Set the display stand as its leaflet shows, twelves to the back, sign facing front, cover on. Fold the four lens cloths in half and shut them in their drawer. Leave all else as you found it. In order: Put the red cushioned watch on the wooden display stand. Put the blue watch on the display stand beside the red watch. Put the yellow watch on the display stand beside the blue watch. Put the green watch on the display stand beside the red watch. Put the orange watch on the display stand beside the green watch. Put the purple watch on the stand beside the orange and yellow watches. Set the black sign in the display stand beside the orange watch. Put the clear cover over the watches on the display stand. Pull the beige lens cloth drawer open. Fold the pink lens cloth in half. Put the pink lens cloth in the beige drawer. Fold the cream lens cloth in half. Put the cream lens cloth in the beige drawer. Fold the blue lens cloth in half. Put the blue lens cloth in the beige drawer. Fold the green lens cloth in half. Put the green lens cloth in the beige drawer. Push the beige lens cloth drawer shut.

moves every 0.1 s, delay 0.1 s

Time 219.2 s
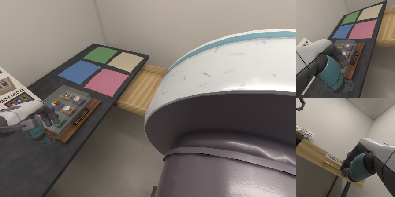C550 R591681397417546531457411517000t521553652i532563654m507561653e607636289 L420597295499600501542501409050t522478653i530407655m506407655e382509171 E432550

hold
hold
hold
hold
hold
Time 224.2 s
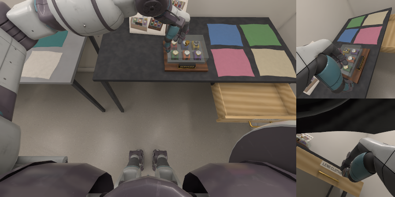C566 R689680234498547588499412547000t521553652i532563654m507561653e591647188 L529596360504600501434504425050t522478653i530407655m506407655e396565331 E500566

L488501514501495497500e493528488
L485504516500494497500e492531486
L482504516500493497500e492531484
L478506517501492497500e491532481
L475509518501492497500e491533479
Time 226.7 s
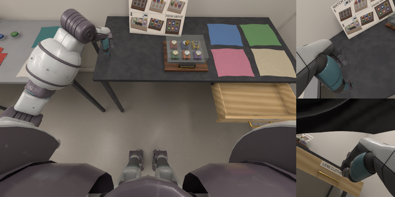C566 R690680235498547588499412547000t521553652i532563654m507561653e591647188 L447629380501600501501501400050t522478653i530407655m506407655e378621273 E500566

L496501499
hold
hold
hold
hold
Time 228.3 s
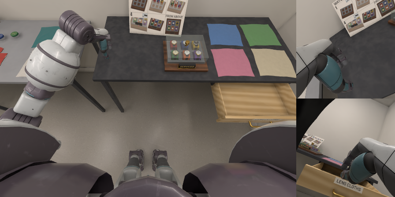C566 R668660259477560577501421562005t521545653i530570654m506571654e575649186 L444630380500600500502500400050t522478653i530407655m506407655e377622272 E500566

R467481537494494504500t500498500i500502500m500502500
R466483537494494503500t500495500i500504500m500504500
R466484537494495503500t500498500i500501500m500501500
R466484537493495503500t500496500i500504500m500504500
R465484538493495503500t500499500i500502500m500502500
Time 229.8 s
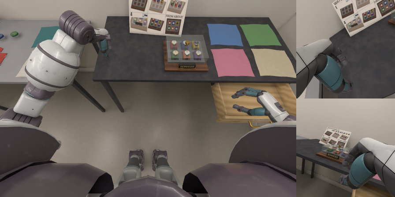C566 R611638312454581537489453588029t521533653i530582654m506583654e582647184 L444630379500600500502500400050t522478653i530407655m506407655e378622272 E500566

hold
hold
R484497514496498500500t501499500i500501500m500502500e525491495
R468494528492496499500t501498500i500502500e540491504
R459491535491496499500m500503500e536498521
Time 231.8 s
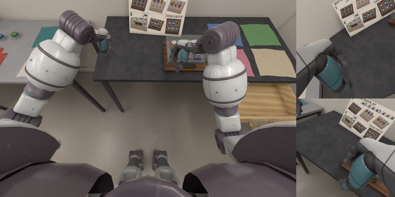C566 R536628359480597484477511597054t521521653i530596655m505595654e598647268 L444630379500600500502500400050t522478653i530407655m506407655e377622272 E500566

R452501524505506493500
R452501524506506493500
R452502524506506494500
R452502524506506494500e481488531
R453502524506506494500e493480537
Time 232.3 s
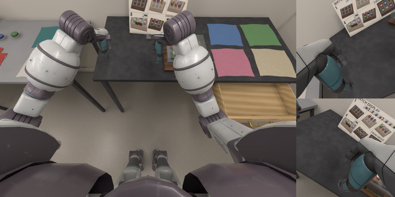C566 R512629371491599491488508599055t521520653i530596655m505596654e581644286 L444630379500600500502500400050t522478653i530407655m506407655e377622272 E500566

R458502523506506494500e494478537
R469503516504504496500e493484526
R481502509503502498500e497490515
Re501496506
R499500501
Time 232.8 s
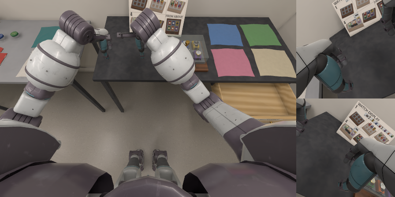C566 R494630381500600499497501600055t521520653i530596655m505596654e576635301 L444630380500600500502500400050t522478653i530407655m506407655e378622272 E500566

hold
R500499500
hold
Re490507493
Re479513486
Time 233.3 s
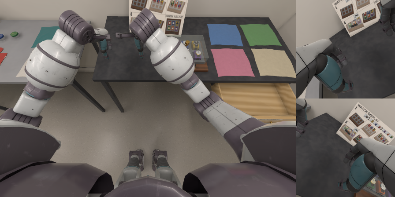C566 R493630381500600500497500600055t521520653i530596655m505596654e576635302 L444630379500600500502500400050t522478653i530407655m506407655e377622272 E500566

Re472516482
R500501500e472514483
Re480510488
R500501500
hold
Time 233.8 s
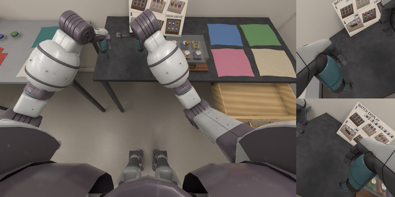C566 R493630381499600500497500600055t521520653i530596655m505596654e565642294 L444630379500600500502500400050t522478653i530407655m506407655e377622272 E500566

hold
hold
hold
hold
B500498500
B501496500
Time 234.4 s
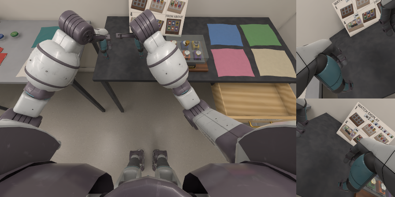C566 R493630381500600500497500600055t521520653i530596655m505596654e565642294 L444630379500600500502500400050t522478653i530407655m506407655e377622272 E500566

B501493499
B501491499
B501489498
B502487498
B502485498
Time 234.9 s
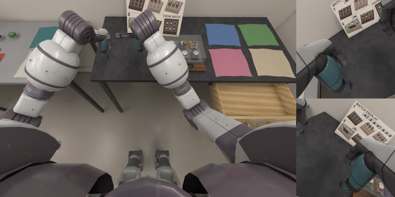C566 R493630381500600500497500600055t521520653i530596655m505596654e564642294 L444630379500600500502500400050t522478653i530407655m506407655e377622272 E500566

B503483498
B503480498
B503478498
B503476498
B503474497
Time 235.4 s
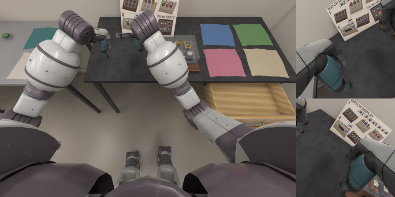C566 R493630381500600500497500600055t521520653i530596655m505596654e563642293 L444630379500600500502500400050t522478653i530407655m506407655e376622272 E500566

B504473496
B504471496
B504469497
B504468497
B505466496
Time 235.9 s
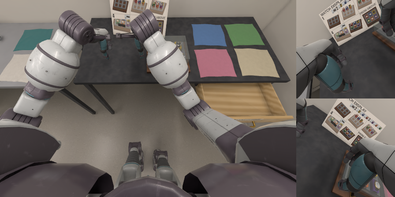C566 R493630381500600500497500600055t521520653i530596655m505596654e563642293 L444630379500600500502500400050t522478653i530407655m506407655e376622271 E500566

B505465495
B505463496
B505463496
B505461496
B505461495
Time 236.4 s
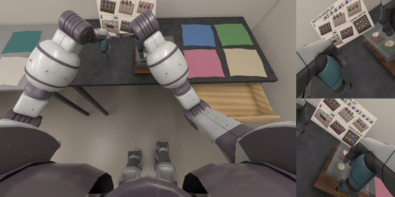C566 R493630381500600500497500600055t521520653i530596655m505596654e563642293 L444630379500600500502500400050t522478653i530407655m506407655e375622271 E500566

B505460495
B505459495
B506458495
B506458495
B506458495
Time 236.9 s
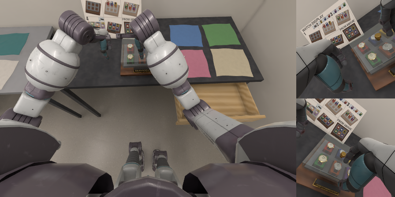C566 R493630381500600500497500600055t521520653i530596655m505596654e562642294 L444630379500600500502500400050t522478653i530407655m506407655e375622271 E500566

B505458495
B505457495
B506457495
B506458495
B506459495
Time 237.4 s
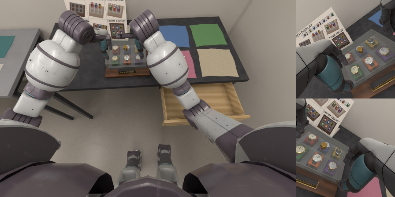C566 R493630381500600500497500600055t521520653i530596655m505596654e562642294 L444630379500600500502500400050t522478653i530407655m506407655e375622272 E500566

B505459495
B505459496
B505460496
B506461495
B505462495
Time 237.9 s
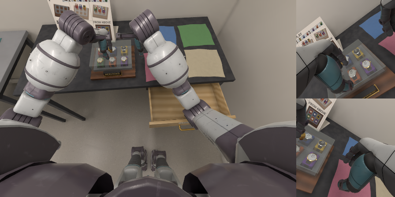C566 R493630381500600500497500600055t521520653i530596655m505596654e562642294 L444630379500600500502500400050t522478653i530407655m506407655e375622272 E500566

B505462496
B505464496
B505465496
B504467496
B504468496
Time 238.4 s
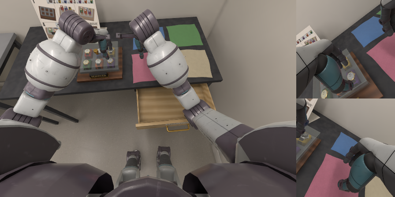C566 R493630381500600500497500600055t521520653i530596655m505596654e563642294 L444630379500600500502500400050t522478653i530407655m506407655e375622272 E500566

B504470496
B504472497
B504473497
B504475497
B503477497
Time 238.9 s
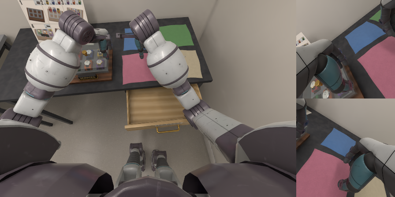C566 R493630381500600500497500600055t521520653i530596655m505596654e563642294 L444630379500600500502500400050t522478653i530407655m506407655e376622272 E500566

B502479498
B502481498
B502483498
B502486498
B502488499
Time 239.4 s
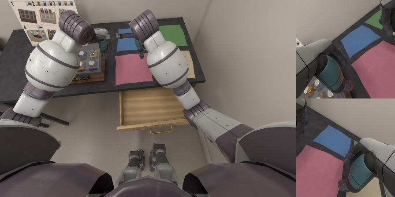C566 R493630381500600500497500600055t521520653i530596655m505596654e564642294 L444630379500600500502500400050t522478653i530407655m506407655e376622272 E500566

B502490499
B501492499
B501494499
hold
hold
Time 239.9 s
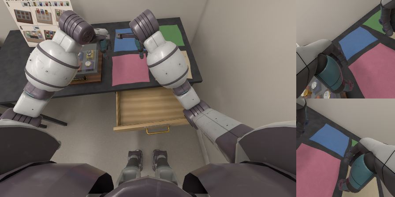C566 R493630381500600500497500600055t521520653i530596655m505596654e564642294 L444630379500600500502500400050t522478653i530407655m506407655e377622272 E500566

hold
R499503501e506499501 L499504500
R501509502500499500500e514497503 L500509501500499500500t500501500i500499500m500499500
R503521506500497500500e529494505 L502521502500497500500
R503533509500495500500e538492504 L502533503500495500500i500498500m500498500
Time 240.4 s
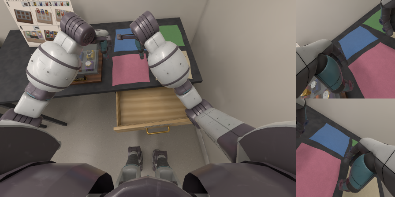C566 R494632382500600500496500600055t521520653i530596655m505596654e567641295 L444632380500600500503500400051t522478653i530407655m505407655e378622272 E500566

R504541512500494500500e533496498 L502542503500494500500t500501500
R504543512500494501500e521501491 L502543504500493500500t500501500m500498500
R503543511500494501500 L501543503500493500500t500502500i500499500
R503539509501494500500 L501539503501495500500
R502533505 L501532501501497500500t500501500
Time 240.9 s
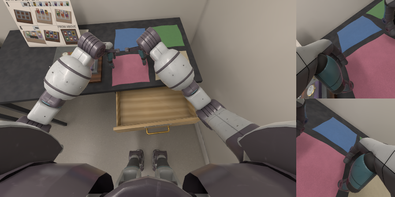C566 R495653388501600500486500599055t521520653i530596655m505596654e580640294 L445654381501600499514499401055t522480653i530405655m505404655e383629266 E500566

R501526502 L501524500
R500519501500500501500 L500518500
R499517500 L500517500
R499512500 L500512500
R500506500 L500506500
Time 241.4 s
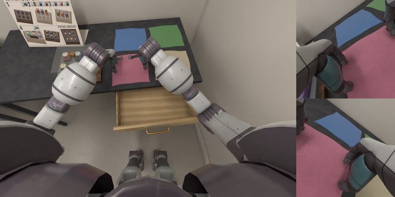C566 R495665389500600500484500599055t521520653i530596655m505596654e582642289 L445665382500600500516500401056t522480653i530404655m505404655e386633262 E500566

hold
R500501500
hold
hold
R500503500 L500503500
